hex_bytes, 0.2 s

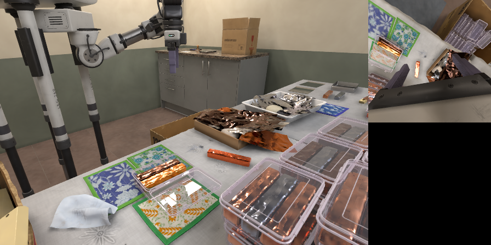R -37 116 769, 0 100 0, 5 0 100, 110. Camera 1155, -1 40 92, 100 2 0

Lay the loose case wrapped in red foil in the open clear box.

74675C8CE8037D788E5D1
